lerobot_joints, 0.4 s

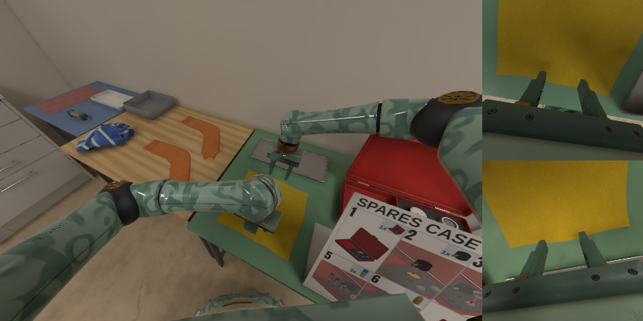R joints 100 31 -119 83 127 -76 -81, 511 -185 867, -13 7 -99, 53 85 0, 51. L joints 66 4 -87 108 93 -120 109, 331 -69 871, 12 -8 -99, -53 -85 0, 52. Torso joints 324. Base. Head -5 48. Camera 150 -7 1359, 67 -6 -74, -9 -100 0
{"right_j1.pos": 99.8, "right_j2.pos": 30.8, "right_j3.pos": -118.5, "right_j4.pos": 82.7, "right_j5.pos": 126.5, "right_j6.pos": -76.5, "right_j7.pos": -80.5, "right_grip.pos": 47, "left_j1.pos": 66.1, "left_j2.pos": 3.7, "left_j3.pos": -87.0, "left_j4.pos": 108.4, "left_j5.pos": 93.0, "left_j6.pos": -119.6, "left_j7.pos": 108.6, "left_grip.pos": 47, "t1.pos": 324.3, "forward.pos": 0.0, "left.pos": 0.0, "turn_left.pos": 0.0, "pan.pos": -5.1, "tilt.pos": 47.9}

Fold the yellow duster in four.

{"right_j1.pos": 96.8, "right_j2.pos": 30.1, "right_j3.pos": -118.4, "right_j4.pos": 81.5, "right_j5.pos": 124.0, "right_j6.pos": -74.3, "right_j7.pos": -81.2, "right_grip.pos": 47, "left_j1.pos": 63.0, "left_j2.pos": 4.7, "left_j3.pos": -88.1, "left_j4.pos": 107.5, "left_j5.pos": 88.2, "left_j6.pos": -117.2, "left_j7.pos": 105.5, "left_grip.pos": 47, "t1.pos": 324.2, "forward.pos": -0.1, "left.pos": 0.0, "turn_left.pos": 0.0, "pan.pos": -5.1, "tilt.pos": 47.9}
